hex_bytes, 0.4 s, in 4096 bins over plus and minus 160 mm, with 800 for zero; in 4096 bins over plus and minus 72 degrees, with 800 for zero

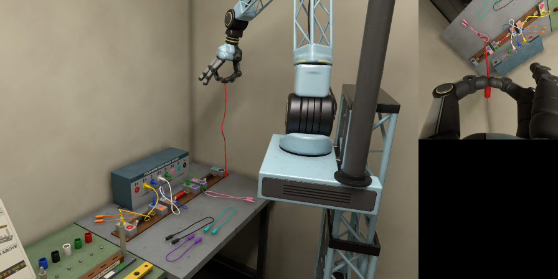R 71 242 1563, -17 98 9, -95 -14 -28, 0, tips 0 -11 159, 30 96 176, 0 9 162, -30 104 173. Base. Camera 832, 0 32 95, 100 -1 0

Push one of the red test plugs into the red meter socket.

8338208228138127B0FFF800800800800800800800800800800800800800800800
